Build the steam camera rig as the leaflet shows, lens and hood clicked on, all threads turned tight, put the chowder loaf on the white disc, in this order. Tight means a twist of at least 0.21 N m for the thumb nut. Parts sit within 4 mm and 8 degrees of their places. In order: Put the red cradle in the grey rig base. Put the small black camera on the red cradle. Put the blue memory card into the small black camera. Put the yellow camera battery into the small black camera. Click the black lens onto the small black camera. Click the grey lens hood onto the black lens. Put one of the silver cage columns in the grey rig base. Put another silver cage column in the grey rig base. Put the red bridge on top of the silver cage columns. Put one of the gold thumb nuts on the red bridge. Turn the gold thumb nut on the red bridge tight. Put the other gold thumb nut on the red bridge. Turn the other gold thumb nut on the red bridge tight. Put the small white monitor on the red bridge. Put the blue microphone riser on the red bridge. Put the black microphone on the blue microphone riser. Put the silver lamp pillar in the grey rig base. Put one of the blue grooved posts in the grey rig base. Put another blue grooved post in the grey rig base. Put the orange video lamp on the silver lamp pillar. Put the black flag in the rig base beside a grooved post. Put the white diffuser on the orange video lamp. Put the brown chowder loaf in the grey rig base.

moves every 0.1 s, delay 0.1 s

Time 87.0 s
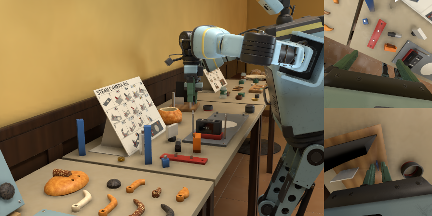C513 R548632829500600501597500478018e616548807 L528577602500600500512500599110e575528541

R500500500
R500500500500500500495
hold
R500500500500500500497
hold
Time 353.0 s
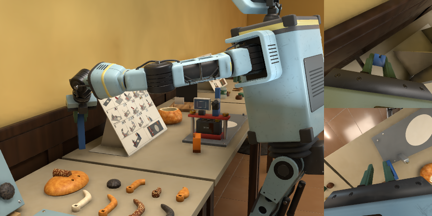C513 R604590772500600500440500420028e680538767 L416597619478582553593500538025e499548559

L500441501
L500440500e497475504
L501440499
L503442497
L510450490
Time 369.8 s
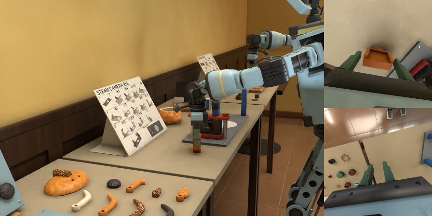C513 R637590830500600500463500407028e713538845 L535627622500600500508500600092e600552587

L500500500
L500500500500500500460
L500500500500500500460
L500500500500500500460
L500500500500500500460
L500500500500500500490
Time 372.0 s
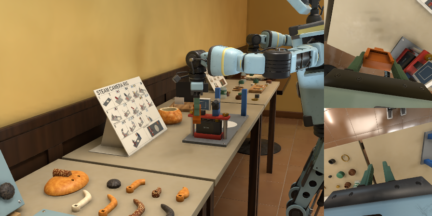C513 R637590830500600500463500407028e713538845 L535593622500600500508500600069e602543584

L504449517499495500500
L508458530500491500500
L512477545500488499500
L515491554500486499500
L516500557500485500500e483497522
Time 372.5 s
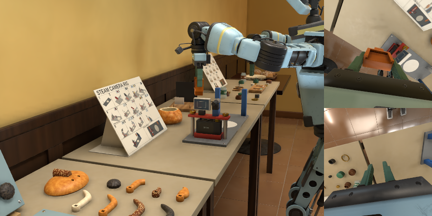C513 R637590830500600500463500407028e713538845 L539568638500600500493500600069e594537592

L517503558500484500500e483497524
L517504559501484500500e482498527
L517505559501484500500
L517504558500483500500
L517504558500484500500
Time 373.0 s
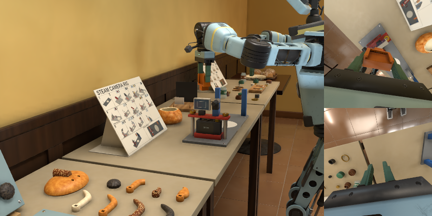C513 R637590830500600500463500407028e713538845 L548570670500600500464500593069e584536608

L516504558501484500500
L516504558501484500500e486497543
L517504558501484500500e488495545
L517504558500484500500e491497548
L517504558500484500500e494499551
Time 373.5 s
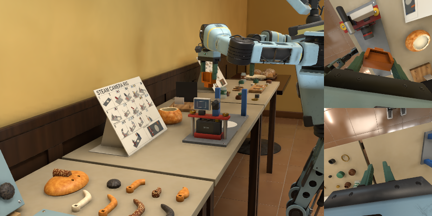C513 R637590830500600500463500407028e713538845 L556572699500600500440500580069e577535627

L516503558501484500500e498498551
L516504557501484500500e501498552
L516504558500484500500e505498554
L516506558500484500500e509499555
L516509557501484501500
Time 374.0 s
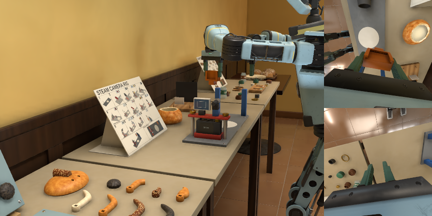C513 R637590830500600500463500407028e713538845 L565575734500600499417501555069e577534663

L515519550501486501500
L512530540500489500500
L506536524500493500500
L502535510
L500526502
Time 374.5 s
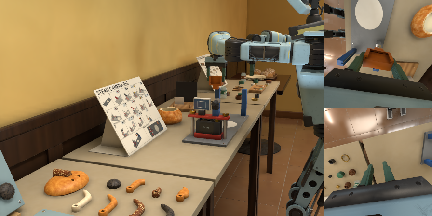C513 R637590831500600500463500407028e713538845 L571589756500600499407500537069e583542680

L500516499
L500507499
hold
hold
hold
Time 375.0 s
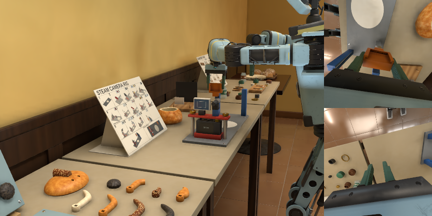C513 R637590830500600500463500407028e713538845 L571595756500600500407500537069e583544680

L500500500
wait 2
L500503499500499500500
L500506499e499500498
L500507499
L500506500
L500507500
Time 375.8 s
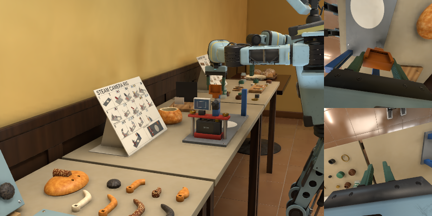C513 R637590830500600500463500407028e713538845 L571598756500600500407500536069e583545679

L500507500
L500507500
L500507500
L500506500
L500504500
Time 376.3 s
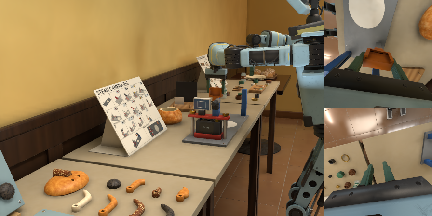C513 R637590830500600500463500407028e713538845 L571602756500600500407500536069e583547679

hold
hold
L500500500
L500500500500500500512
hold
hold
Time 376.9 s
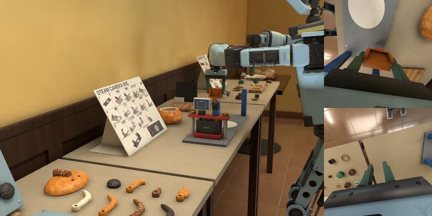C513 R637590830500600500463500407028e713538845 L571602756499600500407500536079e583547679

L500499500
hold
hold
hold
L500495500
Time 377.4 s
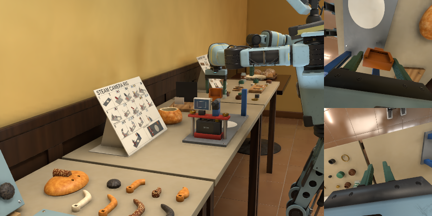C513 R637590830500600500463500407028e713538845 L571602755499600500407500536081e583547679

L500489500
L500480500
L499473499
L498473492500504500500
L497479482500510500500
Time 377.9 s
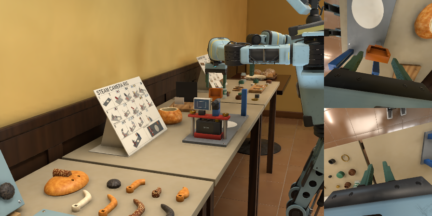C513 R637590831500600500463500407028e713538845 L571591754499600500408500539081e582542678

L494486468500518500500e488491468
L491492455500526500500e485494455
L490495447500530500500e486498448
L490496444500532499500e490501445
L490494443500533499500e494499445
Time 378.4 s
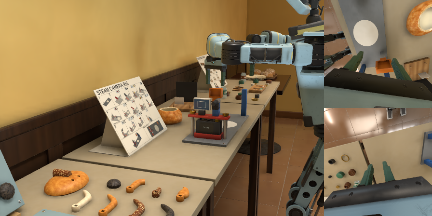C513 R637590830500600500463500407028e713538845 L566586730499600501436499577081e576540654

L490495443499533500500
L491496444499532500500
L491496447500530500500
L492497455500526499500
L493497464499521499500
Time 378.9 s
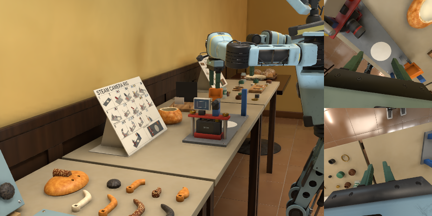C513 R637590830500600500463500407028e713538845 L562583701500600501488499599081e577540626

L495498476499514500500
L497499486499508500500
L499499493500504500500
L500500498500501500500
hold
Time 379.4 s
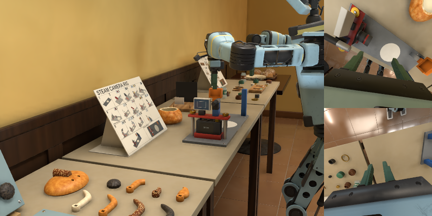C513 R637590830500600500463500407028e713538845 L561582693500600501504499600081e579540619

hold
hold
B505496505
B513490513
B521483522
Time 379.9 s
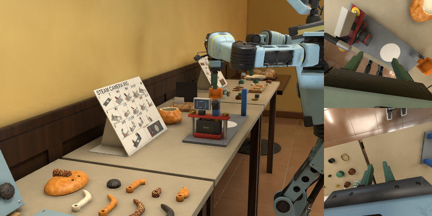C513 R634589831499600500464500407028e709538848 L560582693500600501502499600081e579540620

B529477529
B535472535
L499500501 B539470539
B540469541
B540469540
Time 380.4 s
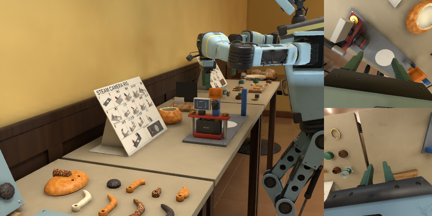C513 R604590844500600500477500403028e676538870 L549582698500600500488500599081e578540627

B537472538
B532476533
B524480526
B516486517
B508494508
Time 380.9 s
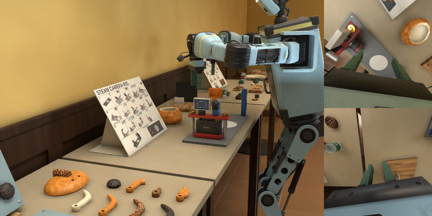C513 R577590852500600499488499401028e647538885 L539583700500600500477500597081e577540633

hold
hold
hold
hold
hold
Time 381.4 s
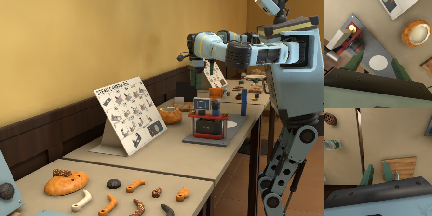C513 R577590851500600500489500401028e646538885 L540582699500600500477500597081e577540632

hold
hold
R499500499500504500519
R496500500500509500500
R492500500500517500500
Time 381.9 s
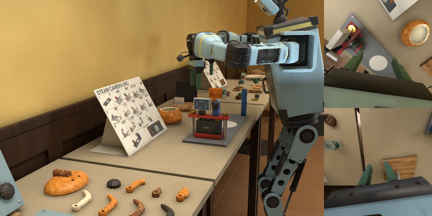C513 R577590851500600500484500401042e646538885 L539583699500600500477500597081e577540633

R490500500500524500500
R488500500499529500500
R486500500499532500500
R486500499500533500500
R486500499500533500500
